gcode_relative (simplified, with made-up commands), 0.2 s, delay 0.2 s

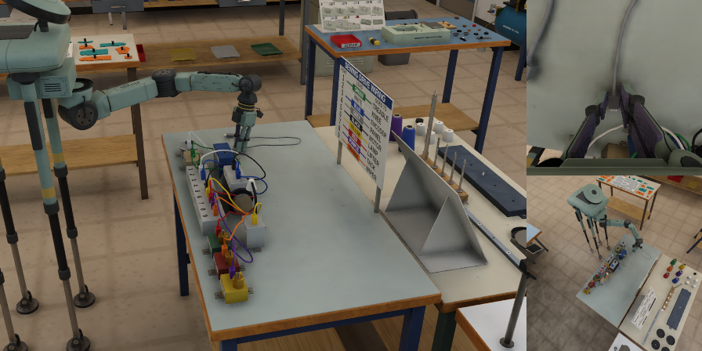R 810 -39 24, -19 -10 -98, 47 -88 0, 21. Base. Camera 552 -2125 1060, 15 86 -49, 99 -16 1

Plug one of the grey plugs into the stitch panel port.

G91 G1 X0.0 Y0.0 Z0.0 A0.0 B0.0 C0.0 S12.2
